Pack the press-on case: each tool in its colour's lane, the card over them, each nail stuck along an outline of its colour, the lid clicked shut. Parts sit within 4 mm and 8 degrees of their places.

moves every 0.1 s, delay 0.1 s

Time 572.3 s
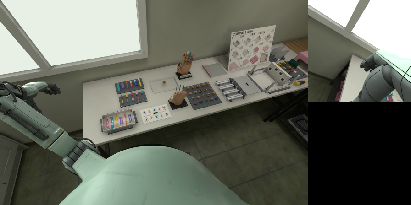C555 R369641352500600500496500600115t519487648i527625649m505626650r484626645e434636287 E497555

hold
B500500497
B500500490
B500500480
R501500501 B500500470
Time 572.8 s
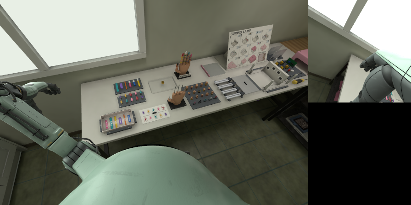C555 R369641352500600500496500600115t519487648i527625649m505626650r484626645e434636286 E497555

B500500461
R502500501 B500500454
B500500447
B500500443
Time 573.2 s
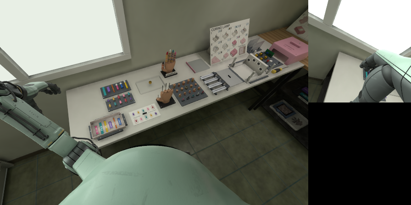C555 R370641352500600500495500600115t519487648i527625649m505626650r484626645e435636287 E497555

B500500439
B500500438
B500500437
B500500438
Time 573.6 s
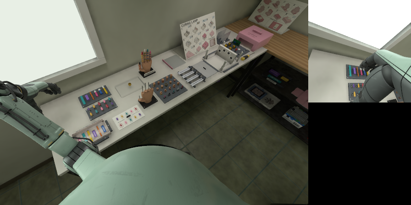C555 R370641352500600500495500600115t519487648i527625649m505626650r484626645e433636285 E497555

B500500441
B500500447
B500500452
B500500459
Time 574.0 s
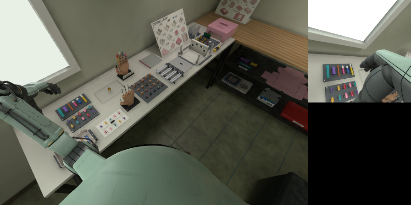C555 R370641352500600500495500600115t519487648i527625649m505626650r484626645e433636286 E497555

B500500467
B500500477
R499500499 B500500487
B501500495
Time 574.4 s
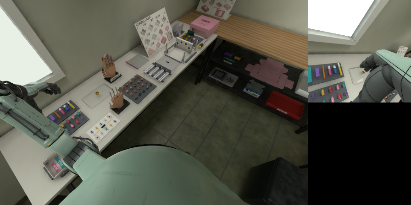C555 R370641352500600500495500600115t519487648i527625649m505626650r484626645e434636286 E497555

B508500499
B518500501
B529500501
R500502504 B539500501
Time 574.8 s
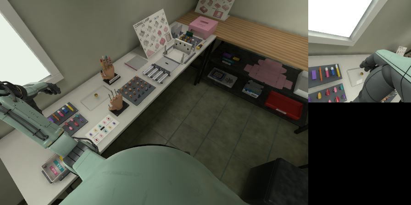C555 R369641352500600500496500600115t519487648i527625649m505626650r484626645e434636287 E497555

B547500500
B552500500
B555500500
B556500500
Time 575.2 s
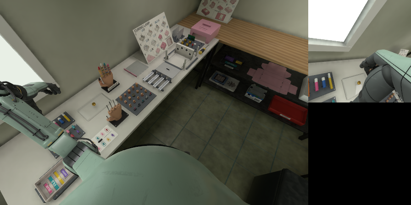C555 R369641352500600500496500600115t519487648i527625649m505626650r484626645e435636284 E497555

B555500500
B550500500
B544500500
B536500500
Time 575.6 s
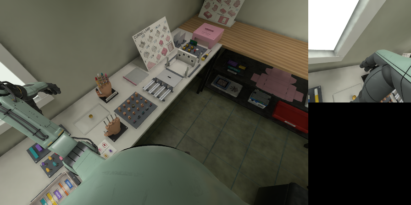C555 R369641351500600500496500600115t519487648i527625649m505626650r484626645e434636283 E497555

B526500500
B514500500
B504500502
B500500510
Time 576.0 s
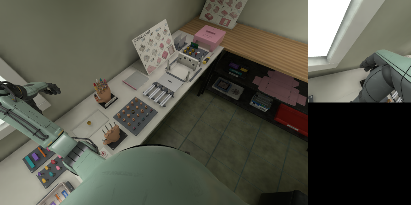C555 R369641351500600499495501600115t519487648i527625649m505626650r484626645e434636286 E497555

B499500522
R499500499 B500500534
B500500543
B500500551
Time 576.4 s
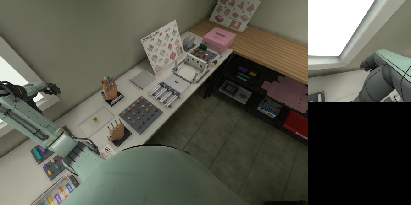C555 R369641351500600500495500600115t519487648i527625649m505626650r484626645e435636288 E497555

R499499499 B500500556
R499499498 B500500559
B500500558
B500500554
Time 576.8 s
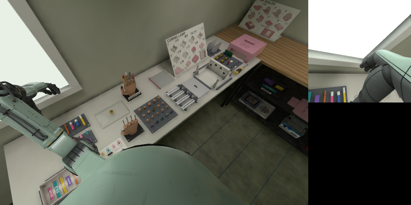C555 R369641351500600500496500600115t519487648i527625649m505626650r484626645e435636288 E497555

B500500548
B500500540
B500500530
R502500501 B500500517
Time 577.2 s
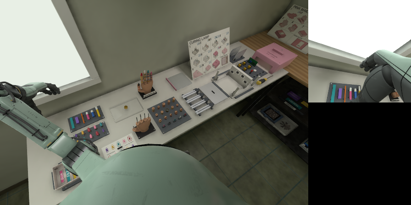C555 R369641351500600500496500600115t519487648i527625649m505626650r484626645e435636287 E497555

R502500502
hold
hold
hold
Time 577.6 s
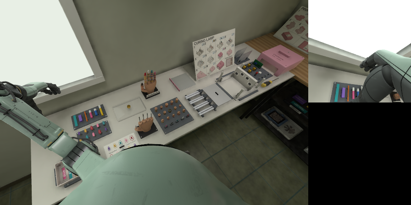C555 R369641352500600500496500600115t519487648i527625649m505626650r484626645e434636286 E497555

hold
E504499
E523497
E554492
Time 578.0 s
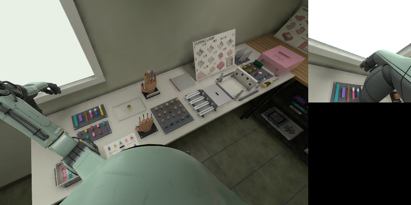C555 R371641353500600500497500600115t519487648i527625649m505626650r484626645e435636287 E498555

E588488
E612484
E621483
E613484
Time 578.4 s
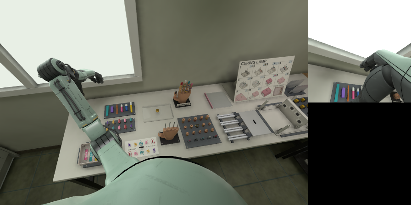C552 R423642392500600500534500594115t519487648i527625649m505626650r484626645e458637307 E519552

E588487
E553492
hold
hold
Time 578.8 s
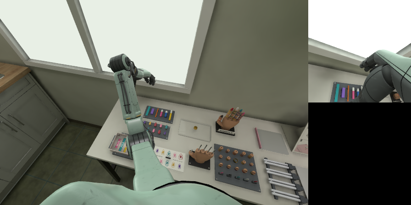C549 R483643408500600500565500576115t519487648i527625649m505626650r484626645e486637316 E540549

hold
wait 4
Ri498500500m500490500r500497500
Ri496500500m500464493r500471500
Ri494500499m501437469r501436480
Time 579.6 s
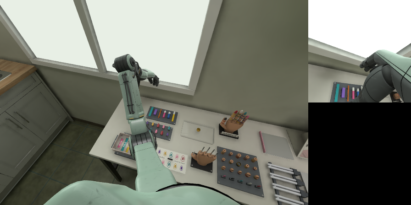C548 R486643408500600500566500575115t519487648i527625649m505624650r484626645e487637316 E541549

Ri494500499m502441451r502430450
Rm504465449r503453442
Rm502488469r502484455
Rr501498480
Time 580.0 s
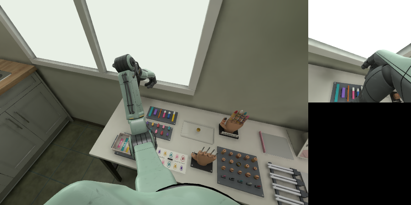C548 R486643408500600500566500575084t519487647i520625648m507555603r486550601e487637316 E541549

Rm500499496r500501492
hold
hold
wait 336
R501502500t500502501i500492502
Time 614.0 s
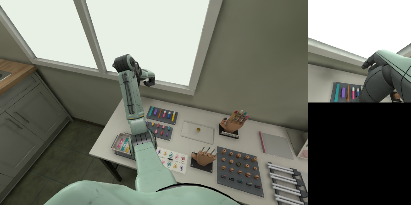C548 R486643408500600500566500575082t520487647i520625648m508552590r486549580e487637316 E541549

R502505500t500505501i500488502
R503508500500498500500t500508501i500486501
R503511501500494500500t500510501i500488500
R505514501501489500500t500510501i500490500
